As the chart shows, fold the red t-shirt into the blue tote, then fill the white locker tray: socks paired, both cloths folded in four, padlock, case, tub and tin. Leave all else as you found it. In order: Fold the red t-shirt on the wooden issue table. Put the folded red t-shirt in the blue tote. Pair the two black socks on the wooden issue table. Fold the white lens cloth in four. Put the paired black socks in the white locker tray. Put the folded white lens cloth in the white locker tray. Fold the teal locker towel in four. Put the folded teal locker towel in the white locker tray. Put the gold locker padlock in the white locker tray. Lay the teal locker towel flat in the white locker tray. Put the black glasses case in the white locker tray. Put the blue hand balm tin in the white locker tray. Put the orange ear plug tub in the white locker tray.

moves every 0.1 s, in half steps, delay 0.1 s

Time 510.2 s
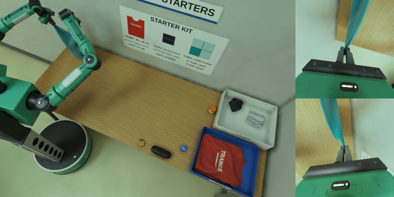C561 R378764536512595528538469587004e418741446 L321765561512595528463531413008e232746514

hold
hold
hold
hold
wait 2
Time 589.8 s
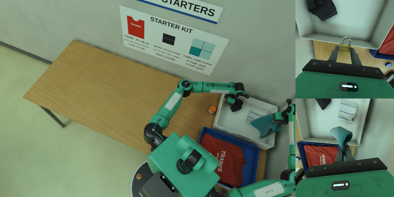C561 R722788362508599507599493488008e692750270 L666826417500600500459500409039e572773418

hold
hold
hold
hold
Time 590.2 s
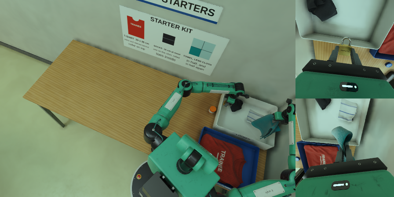C561 R722788362508599507599493488008e692750270 L666826417500600500459500409039e572773418

hold
hold
hold
hold
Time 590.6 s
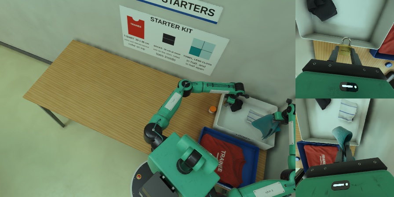C561 R722788362508599507599493488008e692750270 L666826417500600500459500409039e572773418

hold
hold
hold
hold
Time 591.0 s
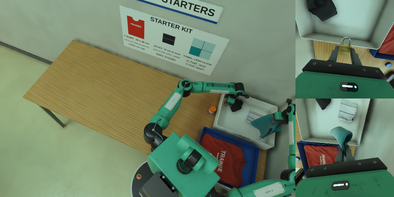C561 R722788362508599507599493488008e692750270 L666826417500600500459500409039e572773418

hold
hold
hold
hold
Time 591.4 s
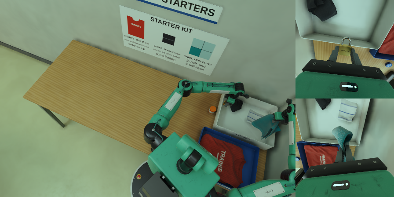C561 R722788362508599507599493488008e692750270 L666826417500600500459500409039e572773418

hold
hold
hold
hold
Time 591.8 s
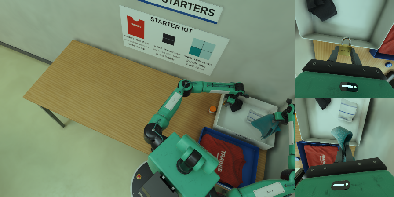C561 R722788362508599507599493488008e692750270 L666826417500600500459500409039e572773418

hold
hold
hold
hold
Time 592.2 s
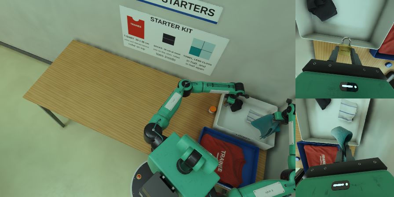C561 R722788362508599507599493488008e692750270 L666826417500600500459500409039e572773418

hold
hold
hold
hold
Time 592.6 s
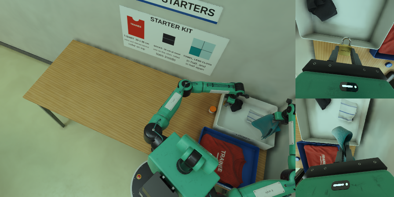C561 R722788362508599507599493488008e692750270 L666826417500600500459500409039e572773418

hold
hold
hold
hold
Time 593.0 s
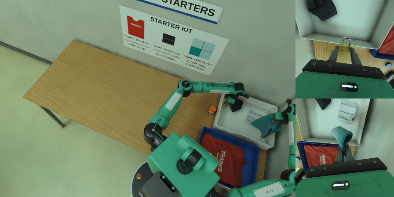C561 R722788362508599507599493488008e692750270 L666826417500600500459500409039e572773418

hold
hold
hold
hold
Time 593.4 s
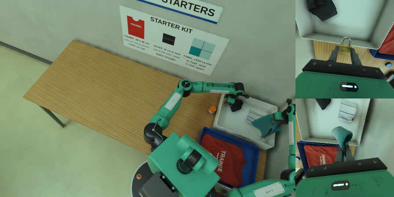C561 R722788362508599507599493488008e692750270 L666826417500600500459500409039e572773418

hold
hold
hold
R503502499499504497500 L497496501
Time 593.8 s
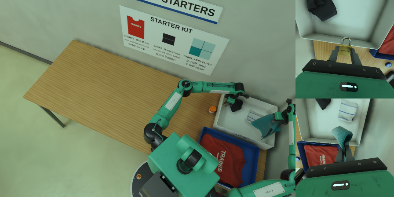C561 R722788362508599507599493488008e692750270 L666826417500600500459500409039e572773418

R509506500497506492500 L496496503
R518512500495510487500 L495496506
R526516501492514483500 L494494508
R530520501491516481500 L493494510
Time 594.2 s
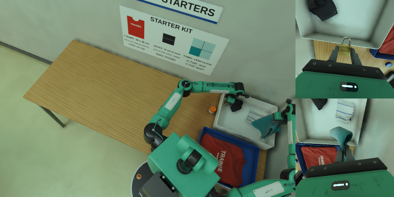C561 R725790362513599505598488485008e692750271 L666826418500600500459500409039e572773418

R530522501490516478500 L495494511
R531522499492514479500 L494494513
R530520501492514479500 L495494511
R529522498492514479500 L493494510
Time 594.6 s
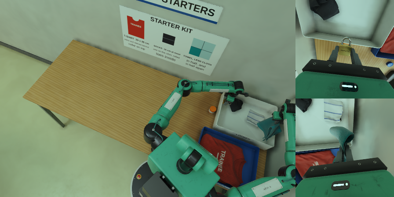C561 R732795362526596497594474476008e691750275 L665825420500600500459500409039e571773419

R525524498492514479500 L493494510500498500500
R521528497491510481500 L492494512
R520530496491508481500 L493494510
R519532493493508481500 L493494510
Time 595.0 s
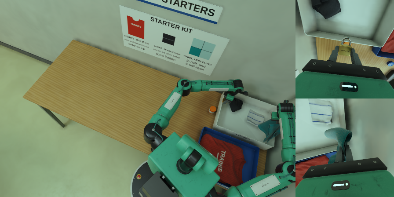C561 R738800362538592488587460470008e690752280 L664824423500600500460500408039e570773419

R516532494492508483500e490510522 L493492510
R514532493492508483500e491514524 L492492512
R514532493493508481500e493520525 L492494512
R514534493493506481500e493524523 L493496510
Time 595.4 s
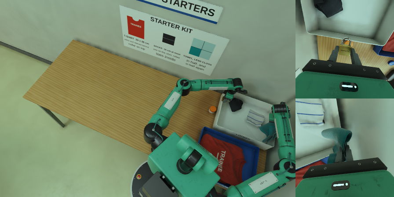C561 R742807361548586481580448468008e689754283 L663824425500600500460500408039e569772420

R511534494494504484500e493522523 L494496508
R507532494495504487500 L495494506
R503532495496502489500 L493496506
R502526496495500491500 L494496504
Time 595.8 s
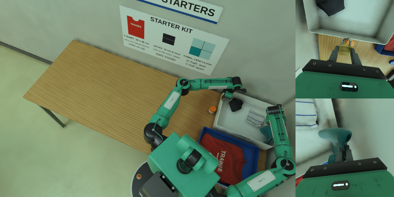C561 R745815360556579476573439468008e688758285 L663823428500600500460500408039e569772420

R501516498 L496498503
R499506497500500496500 L497496501
hold
hold
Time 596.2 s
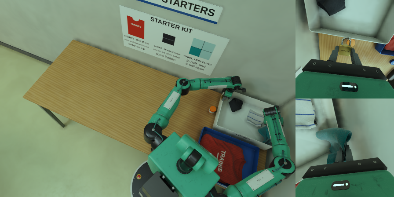C561 R745820360559577474570436469008e688760286 L662823429500600500460500408039e568772420

hold
hold
hold
hold
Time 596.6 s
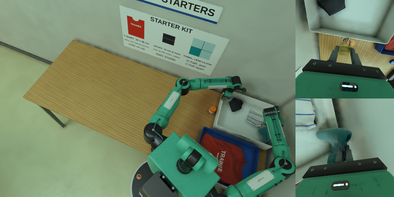C561 R745820360559577475570436469008e688760286 L662823429500600500460500408039e568772420

hold
hold
hold
hold
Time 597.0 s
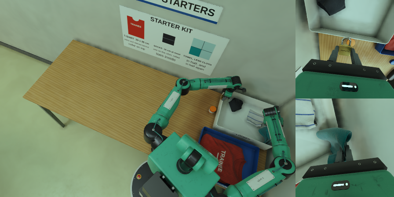C561 R745820360559577475570436469008e688760286 L662823429500600500460500408039e568772420

hold
hold
hold
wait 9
R491496500501500503500
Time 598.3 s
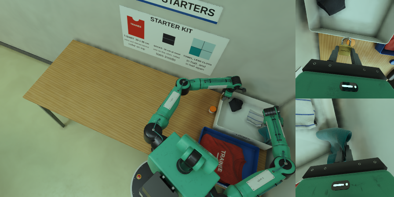C561 R745820360559577475570436469008e688760286 L662823429500600500460500408039e568772420

R482494505502500505500
R470490508504500511500
R459488512508500517500
R454486514509502519500
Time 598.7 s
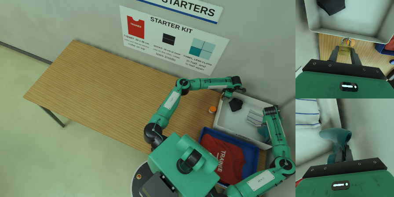C561 R741819362554581477574441468008e688760285 L662823429500600500460500408039e568772420

R454488514509502519500
R453488516510500522500e497500507
R451488515510500522500e496496503
R451488515510500522500
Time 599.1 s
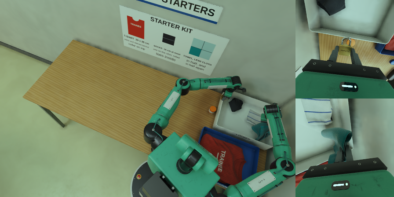C561 R732817365541589482582455464008e689759285 L662823429500600500460500408039e568772420

R451492515509500519500
R453496516509500519500
R452498517509500519500
R451498519509500519500
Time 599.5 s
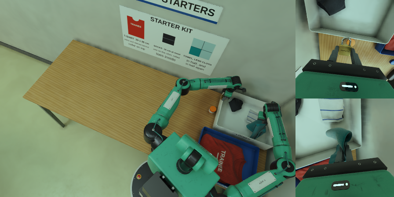C561 R722816369529595487587468462008e689759284 L662823429500600500460500408039e568772420

R451498519508500517500
R452498517508500517500
R452496517509500519500
R453496516509500519500e497510512
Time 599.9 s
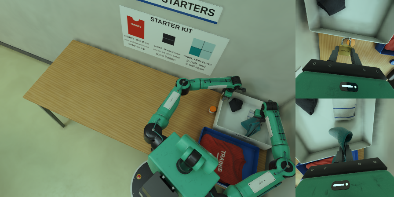C561 R713816373517598492590481461008e689761285 L662823429500600500460500408039e568772420

R453496516509500519500e496506509
R452498517508500517500
R454500518508500517500
R454502518506500516500
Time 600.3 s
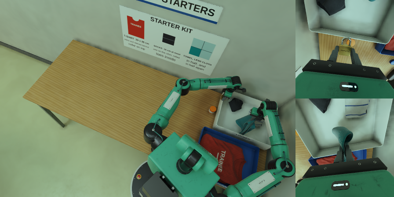C561 R703816377505600498592494460008e688762286 L662823429500600500460500408039e568772420

R457508517505500513500
R457510516506500511500
R460512515506500511500
R468510512
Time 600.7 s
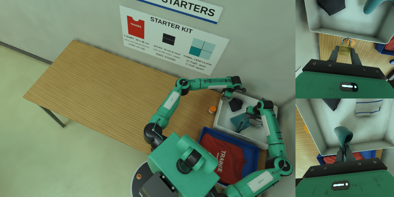C561 R695818381497600501592504460008e688765288 L662823429500600500460500408039e568772420

R478506510502500505500
R488500503
hold
hold
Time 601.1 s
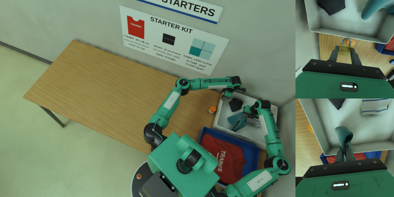C561 R691820383494600502592507460008e687767289 L662823429500600500460500408039e568772420

hold
hold
hold
hold
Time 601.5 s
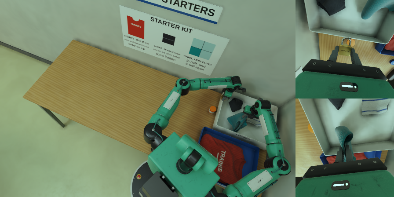C561 R691820383494600502592507460008e687767289 L662823429500600500460500408039e568772420

hold
hold
hold
hold
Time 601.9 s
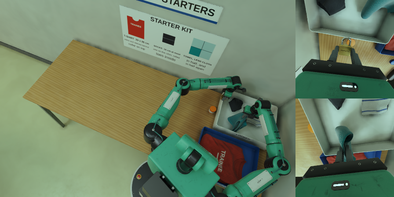C561 R691820383494600502592507460008e687767289 L662823429500600500460500408039e568772420

hold
hold
hold
hold
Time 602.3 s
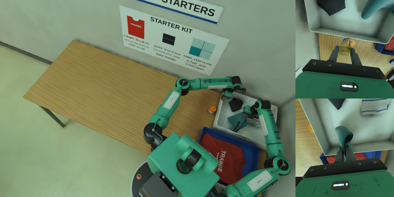C561 R691820383494600502592507460008e687767289 L662823429500600500460500408039e568772420

hold
hold
hold
R501502498503500504500
R504510495
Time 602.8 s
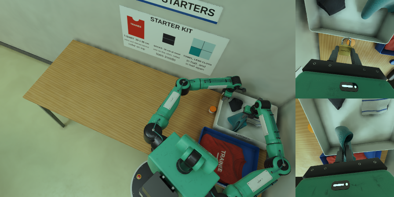C561 R691820383494600502592507460008e687767289 L662823429500600500460500408039e568772420

R510520493502500505500
R514526493503500508500
R517526492503500508500
R519524491504500506500e502512496
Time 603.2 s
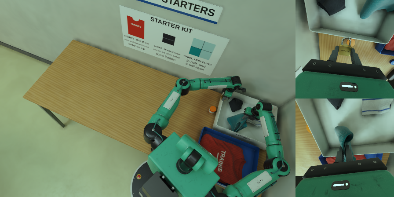C561 R694824382490599504591511460008e688770288 L662823429500600500460500408039e568772420

R520522490504500506500e501512498 Le509502495
R524520487
R525520485502500505500
R526518486504500506500
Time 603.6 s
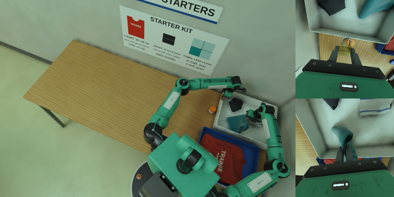C561 R699829380487599505591514461008e689773286 L662823429500600500460500408039e568772420

R526520486
R524520487502500505500
R524518487502500505500
R524518487502502505500
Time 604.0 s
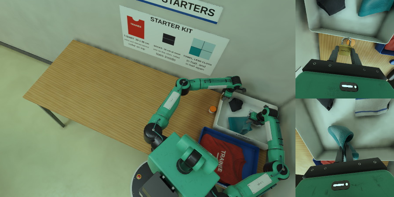C561 R705834378483598507590518461008e690776284 L662823429500600500460500408039e568772420

R526520486503502504500
R526520486503500504500
R526520486
R524522487
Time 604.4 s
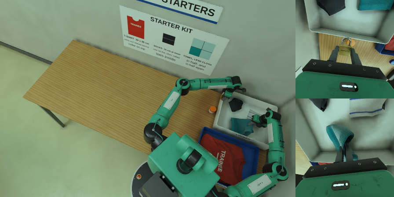C561 R710838375481598508590521461008e690779283 L662823429500600500460500408039e568772420

R524522487
R524522487
R524522487
R522522486
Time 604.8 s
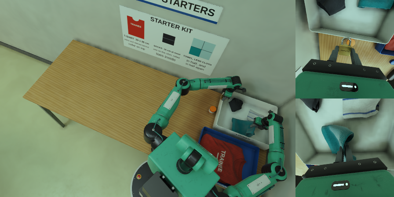C561 R716844373481598508590521461008e690782283 L662823429500600500460500408039e568772420

R522522486
R522520486
R518514491500500500500
R511510492
